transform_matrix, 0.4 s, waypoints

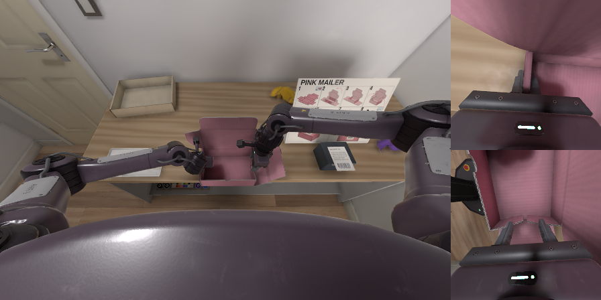R 415 -124 926, 2 11 -99, 100 2 2, 54. L 452 108 869, 48 0 -88, 1 -100 0, 10. Base. Head 0 60. Camera 116 -1 1553, 50 0 -87, 0 -100 0
right matrix: -0.025 1.000 0.018 0.415 0.993 0.022 0.112 -0.124 0.112 0.020 -0.994 0.926; gripper: 0.054
left matrix: 0.880 0.006 0.475 0.452 0.005 -1.000 0.003 0.108 0.475 -0.001 -0.880 0.869; gripper: 0.010
base: 0.000 0.000 0.000
head: 0.001 1.047

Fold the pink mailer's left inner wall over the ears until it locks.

right matrix: -0.026 1.000 0.011 0.412 0.994 0.025 0.103 -0.126 0.103 0.014 -0.995 0.916; gripper: 0.055
left matrix: 0.882 0.014 0.470 0.454 0.013 -1.000 0.006 0.112 0.470 0.001 -0.883 0.853; gripper: 0.008
